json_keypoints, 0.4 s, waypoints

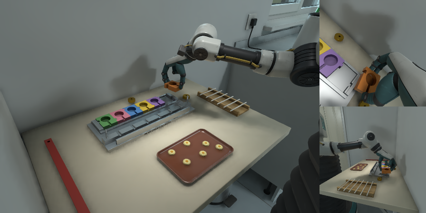R 482 -478 68, 0 0 -100, 89 -46 0, 52, tips 15 11 124, 24 78 125, 7 78 125, -10 41 59, -21 40 53. Base. Camera 370 268 425, 18 -83 -53, -97 -23 2
{"arm": {"points": [481.9, -478.2, 187.7, 450.3, -461.1, 67.7, 514.2, -494.3, 67.8], "thumb": [15.3, 10.9, 124.3], "index": [23.7, 78.0, 125.1], "middle": [6.7, 78.0, 125.0], "ring": [-9.6, 40.7, 58.6], "little": [-21.3, 40.3, 53.1]}, "base": [0.0, 0.0, 0.000]}

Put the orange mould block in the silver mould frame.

{"arm": {"points": [503.9, -423.8, 176.0, 481.5, -406.6, 55.9, 527.0, -441.3, 56.0], "thumb": [16.3, 34.1, 120.6], "index": [22.7, 67.0, 123.3], "middle": [6.3, 65.9, 122.0], "ring": [-10.5, 42.2, 55.7], "little": [-21.2, 40.9, 52.1]}, "base": [0.6, 0.2, 0.000]}
